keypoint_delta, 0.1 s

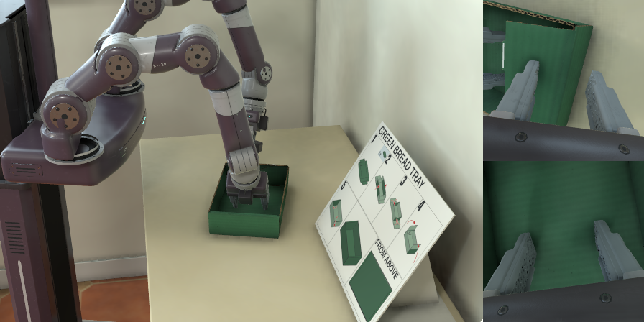R 10 960 1648, 8 83 55, 99 0 -14, 64. L -1 904 1785, -15 89 -42, 12 44 89, 52. Base. Camera 980, -1 46 89, 100 1 0

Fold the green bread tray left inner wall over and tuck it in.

R499506502501501499501501501 L498512477500502521501519524 B500500500
